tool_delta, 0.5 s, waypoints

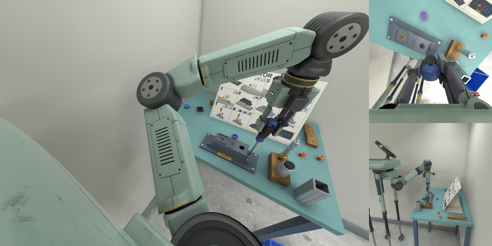R 271 283 285, 0 100 1, 99 0 -14, 31. Base. Camera 486, 0 68 73, 100 0 0

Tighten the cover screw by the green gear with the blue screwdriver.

R500500502500500625469 B500500500
